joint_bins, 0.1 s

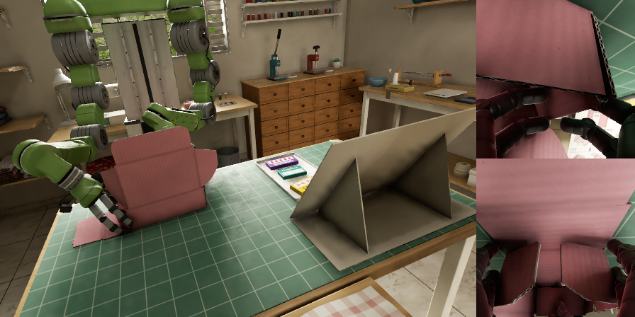R joints 6 3 30 75 159 146 -58, 494 -102 26, -6 57 -82, -99 -11 0, 126, tips 19 -74 145, 18 68 146, -18 76 145, -18 -80 144. L joints -35 -30 43 98 106 107 113, 473 120 60, 62 35 -70, -48 88 1, 18, tips 18 18 129, 18 -16 129, -18 -15 130, -18 13 129. Torso joints 737. Base. Camera 1206 88 453, -89 19 -41, 25 96 -9

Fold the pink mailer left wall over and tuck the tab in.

128 129 127 127 129 126 129 252 128 131 129 128 126 128 128 128 128 128 128 128 128 128 128 128 128 128 128 5 128 128 128 128 128 128 128 128 128 128 128 128 128 128 128 128
